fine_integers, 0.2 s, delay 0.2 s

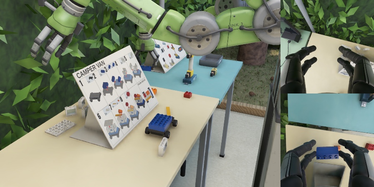R 493 -459 129, 0 -17 -99, -100 -3 0, 58, tips 18 -37 146, 18 37 147, -18 38 147, -18 -37 147. L 579 241 378, 56 6 -82, 10 -100 0, 59, tips 18 38 147, 18 -37 147, -18 -37 147, -18 38 147. Base. Camera 67 971 629, 28 -87 -40, -95 -31 0
49344,-45873,12950,21617,-21034,1859,5821,1842,-3707,14643,1842,3714,14674,-1842,3773,14664,-1842,-3744,14668,57950,24113,37822,-29669,-1428,-9234,5923,1842,3782,14678,1842,-3741,14653,-1842,-3731,14686,-1842,3759,14657,0,0,0

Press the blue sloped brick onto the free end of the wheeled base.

49366,-45805,12973,21613,-21030,1857,5823,1842,-3710,14618,1842,3743,14677,-1842,2662,14560,-1842,-2670,14556,57978,24201,37788,-29673,-1428,-9221,5956,1842,3763,14675,1842,-3773,14657,-1842,-3764,14690,-1842,3765,14650,-536,858,-170
